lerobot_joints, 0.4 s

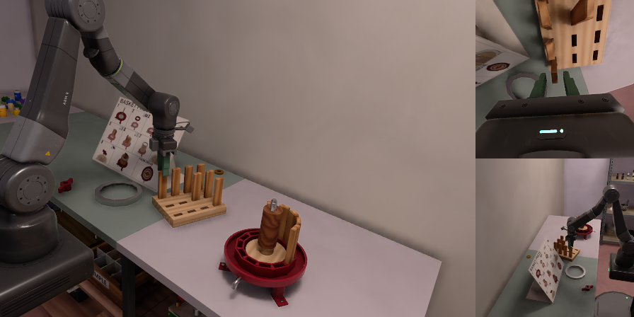R joints -7 32 96 0 52 28, 502 -9 139, 0 0 -100, -36 -93 0, 34. Torso joints 452. Base. Camera -235 -815 643, 76 52 -38, 60 -79 11
{"j1.pos": -7.3, "j2.pos": 31.8, "j3.pos": 96.2, "j4.pos": 0.0, "j5.pos": 52.0, "j6.pos": 28.1, "grip.pos": 31, "t1.pos": 452.3, "forward.pos": 0.0, "left.pos": 0.0, "turn_left.pos": 0.0}

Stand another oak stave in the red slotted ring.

{"j1.pos": -7.3, "j2.pos": 33.9, "j3.pos": 97.2, "j4.pos": 0.0, "j5.pos": 49.0, "j6.pos": 28.1, "grip.pos": 0, "t1.pos": 452.3, "forward.pos": 0.0, "left.pos": 0.0, "turn_left.pos": 0.0}
